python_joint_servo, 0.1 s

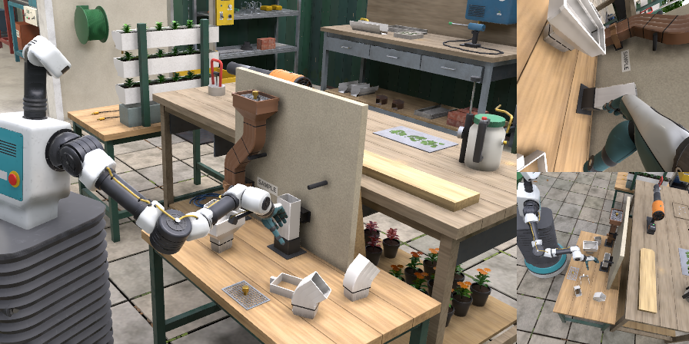R joints 13 58 91 61 -46 -49, 538 -555 150, 34 -41 -85, 79 62 2, 96, tips 15 -11 123, 21 103 125, 4 105 126, -13 107 122, -28 100 104. Torso joints 226. Base. Camera -982 -1423 1059, 79 50 -37, 54 -84 2
arm.servo_j([0.220, 1.013, 1.585, 1.059, -0.810, -0.856])
arm.gripper.move(0.096)
arm.move_thumb(0.015, -0.011, 0.123)
arm.move_index(0.021, 0.103, 0.125)
arm.move_middle(0.004, 0.105, 0.126)
arm.move_ring(-0.013, 0.107, 0.122)
arm.move_little(-0.028, 0.100, 0.104)
torso.move(0.226)
base.move(0.000, 0.000, 0.000)

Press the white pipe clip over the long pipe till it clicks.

arm.servo_j([0.145, 1.026, 1.564, 0.954, -0.764, -0.644])
arm.move_index(0.021, 0.105, 0.124)
arm.move_ring(-0.013, 0.106, 0.122)
arm.move_little(-0.028, 0.104, 0.102)
